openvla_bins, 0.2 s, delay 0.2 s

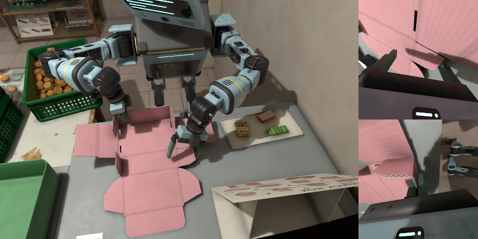R -213 -4 940, 16 62 77, -17 -75 64, 3. L 14 140 884, -33 84 43, 90 15 40, 105. Base. Camera 808, -2 -65 -76

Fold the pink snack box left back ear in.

128 136 138 128 128 128 10 124 127 126 128 128 128 244 128 128 128
